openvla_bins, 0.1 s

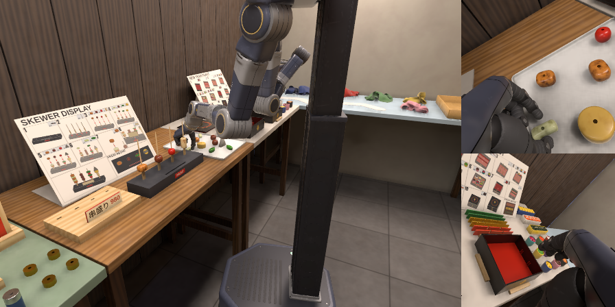R 256 -364 1481, -8 74 67, -25 -67 70, 96, tips 15 -12 123, 21 106 124, 4 106 125, -13 107 122, -28 104 102. L -192 -32 1286, 12 82 56, 87 18 -46, 13, tips 15 -27 124, 16 -68 125, 6 -43 74, -10 -40 66, -21 -39 59. Base. Camera 497, -1 -92 -39

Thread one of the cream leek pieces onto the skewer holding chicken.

128 128 128 128 128 128 255 128 128 128 128 128 128 128 128 128 128 128 128 128 128 128 128 129 128 128 128 128 23 127 126 128 127 129 128 128 128 128 128 128 128 128 128 128 128 128 128
